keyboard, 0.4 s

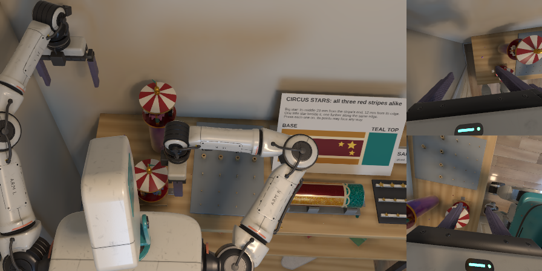R -39 1248 585, 0 100 0, -1 0 -100, 70. L -349 1085 818, 0 100 0, 100 0 -2, 128. Base. Camera 1483, 2 86 51, 100 -3 0

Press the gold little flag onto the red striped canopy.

esc
